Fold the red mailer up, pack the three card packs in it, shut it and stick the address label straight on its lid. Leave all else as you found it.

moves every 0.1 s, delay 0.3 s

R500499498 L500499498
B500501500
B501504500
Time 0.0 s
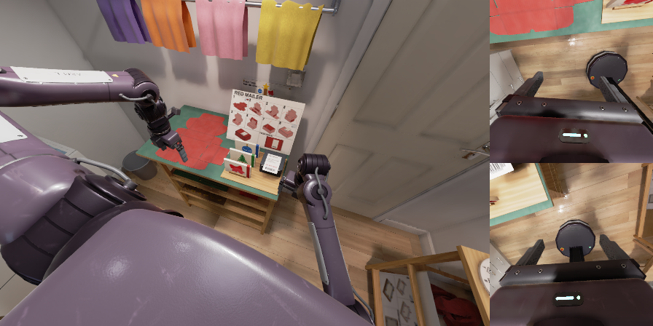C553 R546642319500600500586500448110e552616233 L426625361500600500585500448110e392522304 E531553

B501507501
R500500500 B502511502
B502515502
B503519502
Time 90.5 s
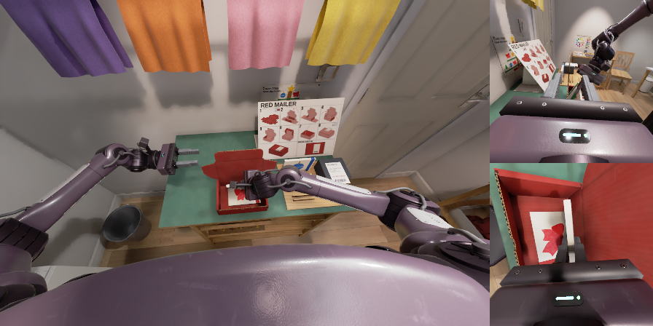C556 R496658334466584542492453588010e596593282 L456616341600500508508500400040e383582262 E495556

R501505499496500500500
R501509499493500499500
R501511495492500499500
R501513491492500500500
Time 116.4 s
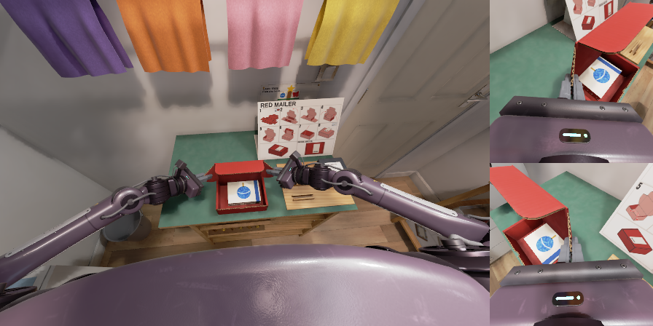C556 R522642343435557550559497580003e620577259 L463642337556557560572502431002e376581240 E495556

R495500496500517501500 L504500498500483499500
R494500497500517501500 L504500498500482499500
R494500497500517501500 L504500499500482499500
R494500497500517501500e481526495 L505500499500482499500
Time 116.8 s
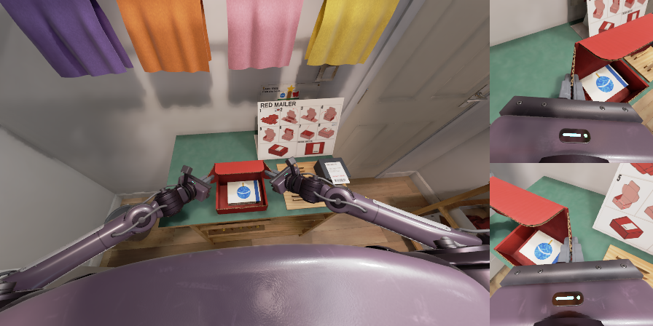C556 R521642341450557566579498562003e618581255 L465642336538557573588502453002e379586236 E495556

R494500497500516501500 L505500499500482499500
R494500498500516501500 L505500499500483499500
R494500498500517501500 L505500499500483499500
R494500499500517500500 L504500499500483499500e541526512
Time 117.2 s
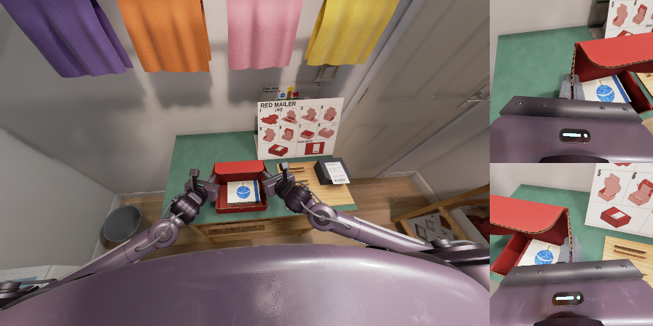C556 R519642340469556577592499538003e611592251 L466642336517556581598501479002e389598234 E495556

R494500499500517500500 L504500500500482499507e544524514
R495502497503513501500 L504502497503486500500e536517508
R497504493508506501500 L502504493508493501500
R499505490511501501500 L501505490511499501500
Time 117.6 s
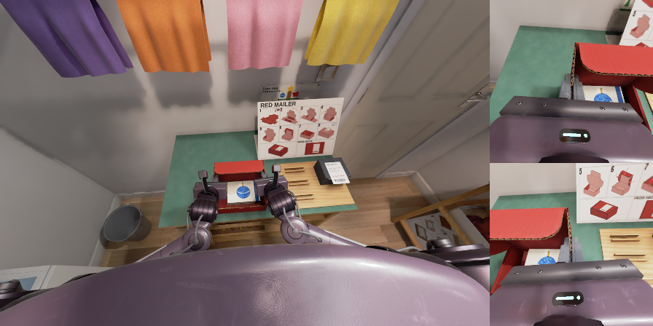C556 R518642340490556582599500513003e597605250 L468642335496556582600500505003e405610236 E495556

R499506489512499501500 L500506489512500501500
R500507490512499501500 L500507490513500501500e503501484
R500508491512500501500 L501507491513500501500e507502482
R500508491512500501500 L501507491512500501500e508502486
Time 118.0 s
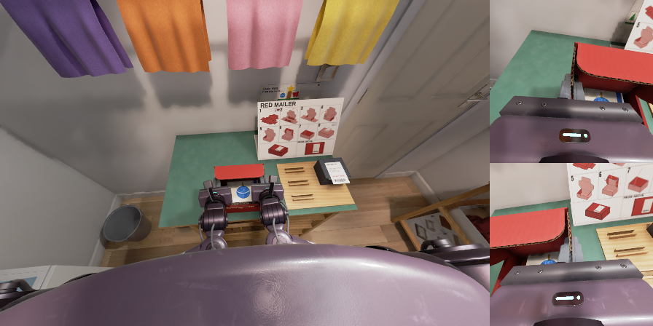C556 R517644337496545589600501504003e589611247 L469644332488545588599499514003e413614236 E495556

R500509492512500501500 L501508492512500502500e510502486
R500509492512500501500 L500508492512500502500e511503488
R500510492512500501500e489505489 L501509492512500501500e512503490
R500510493512499501500e485506483 L501509493512499501500e516504490
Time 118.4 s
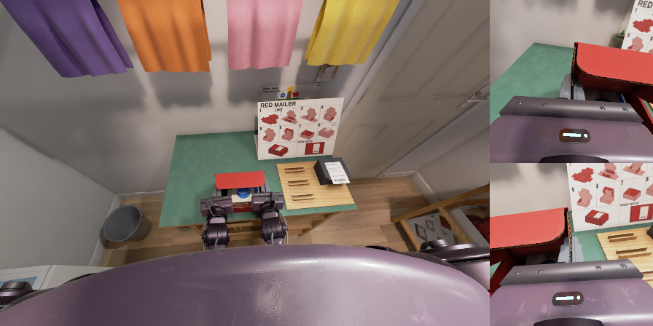C556 R517647333495527596600502504003e589611244 L470647329487526596599497514003e415614229 E495556

R500511494512499501500e482506483 L501509494512499501500e520504489
R500511494512500502500e479507485 L500509494512500501500e522504489
R500512495512500502500e475507486 L500510495512500501500e524504491
R499510496509500501500e479506490 L500508496509499501500e521503495
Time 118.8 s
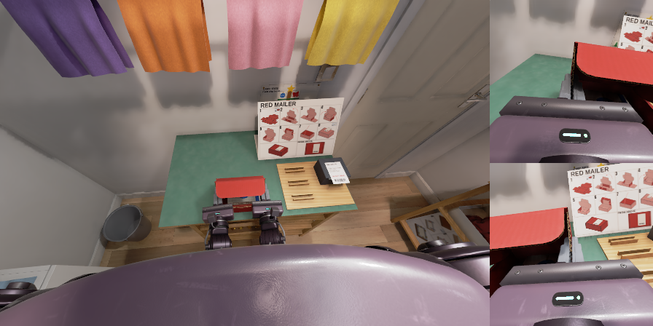C556 R518650330495507600600503505003e584613240 L470651326487507599599496513003e420616224 E495556

R499506498e490502495 Le510501498
L500501499
hold
hold
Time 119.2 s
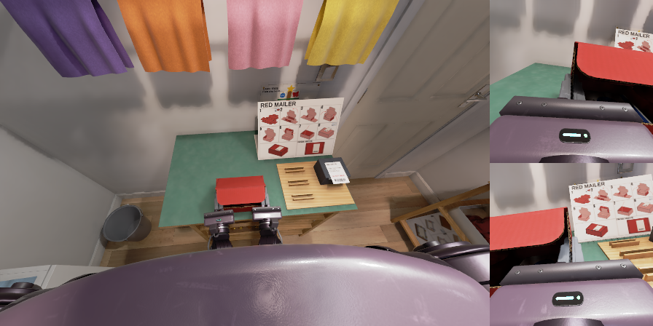C556 R518654328495490599600503505003e575616234 L470655324487491599599496513003e430617221 E495556

hold
hold
L500500500
hold
hold
L500500501500500500523
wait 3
L501499499
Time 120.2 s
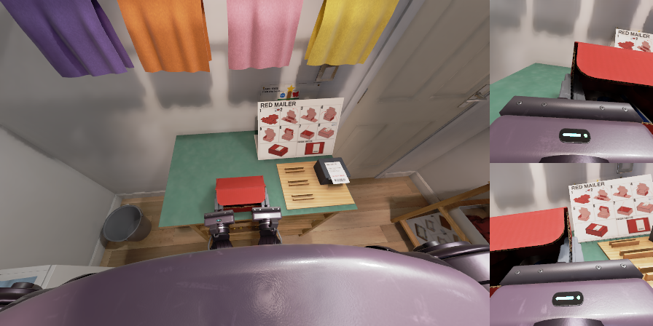C556 R518654328495491599600504505003e574616234 L470655324487491599599496512002e431617221 E495556

hold
L502500490e502498491
L504501475e504495478
L503500465499502501500e494492474
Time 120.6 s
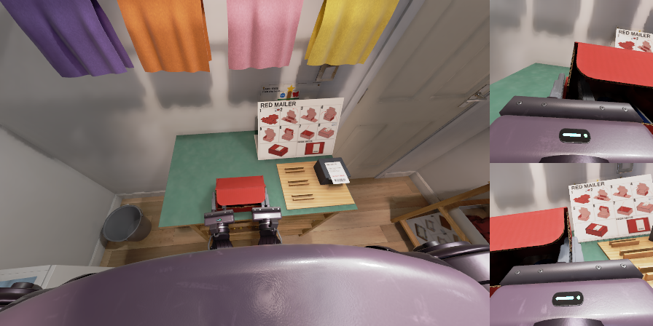C556 R518654328495491599600504505003e574616234 L470655324487491599599496513025e431617221 E495556

L498497466497506501500
L492494474495510501500
L486492482493514502500
L484490488492516502500
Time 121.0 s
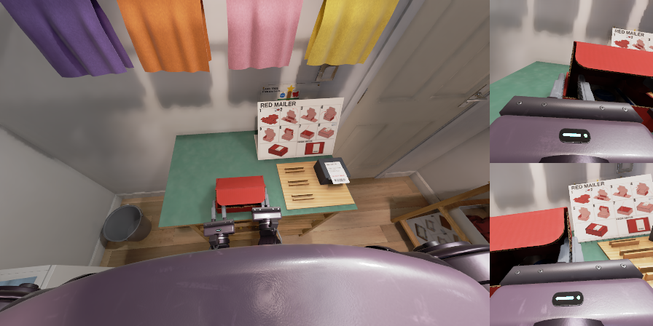C556 R518654328495491599600504505003e574616234 L471655313489493599599497510025e430615214 E495556

L485489491491516502500
L488487494491516503500
L493485499491516504500
L496484505491516505500
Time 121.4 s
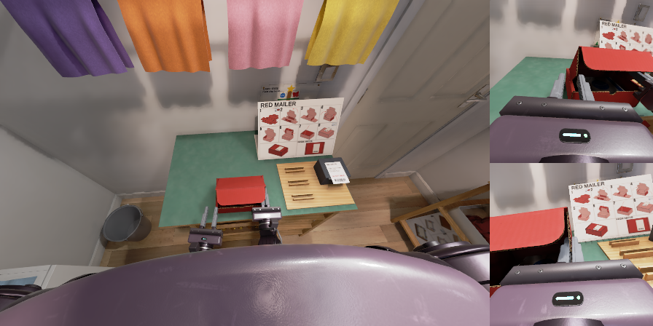C556 R518654328495491599600503505003e575616234 L465651306511504599599499489025e408606210 E495556

L499483509490515505500
L500481511490515505500
L500480511490515505500
L500481510490515506500
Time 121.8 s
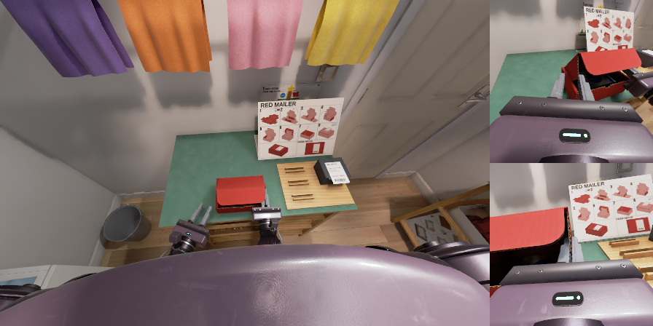C556 R518654328495491599600503505003e574616234 L462645307533520592594502466025e386590216 E495556

L501481510490516506500
L501481510490516505500
L500481509490515505500
L499485506492511505500
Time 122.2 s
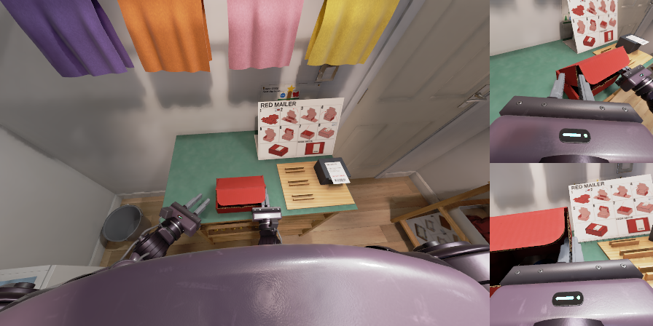C556 R518654328495491599600503505003e575616234 L462637312550537578583502445025e373572226 E495556

L500493502
L501498500499502500500
hold
hold
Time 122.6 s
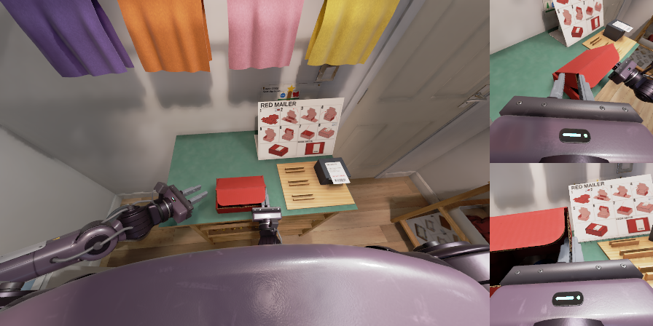C556 R518654328495491599600503505003e575616233 L461630315560550562572500430025e368557232 E495556

L511506514493499498540
L520512528485499496540
L523513534482499495540
L523513533482499495540
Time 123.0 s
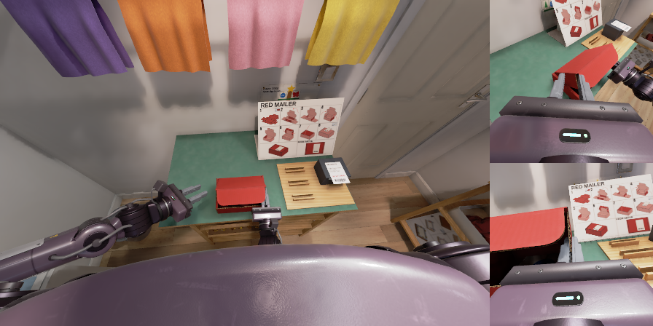C556 R518654328495491599600503505003e575616233 L462630316561551560571498430025e368556232 E495556

L523513532482500495540e526541541
L523513532481500496540e528532546
L523513532481499496540e531526548
L524514530482500495528
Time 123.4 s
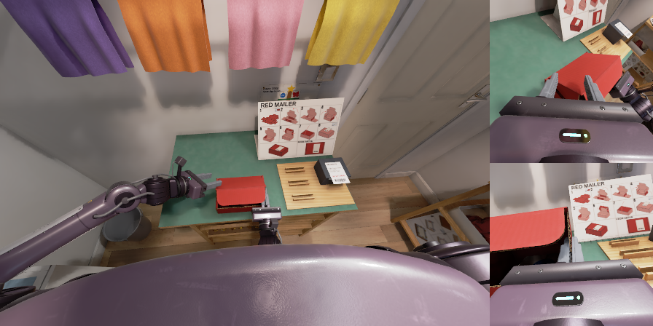C556 R518654328495491599600503505003e575616233 L472636331565560547571474435058e375579241 E495556

L523517525484500496500
L523522517486499497500
L519525502492499498500
L514525489
